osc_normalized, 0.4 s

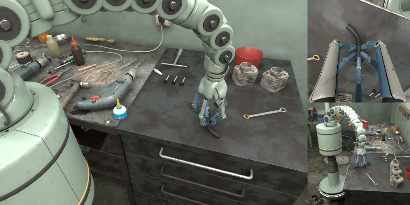R 427 -418 12, 0 0 -100, 61 79 0, 23, tips 0 -21 192, 18 -6 192, 6 9 191, -12 17 192, -14 -5 192. Camera -173 -436 598, 71 28 -65, 32 -95 -5

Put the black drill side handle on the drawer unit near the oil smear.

[0.000, 0.000, 0.000, 0.000, 0.000, 0.000, 0.65, 0.000, -0.047, 0.000, 0.045, -0.017, 0.000, 0.039, 0.051, 0.002, -0.026, 0.035, -0.001, -0.057, -0.020, 0.000]
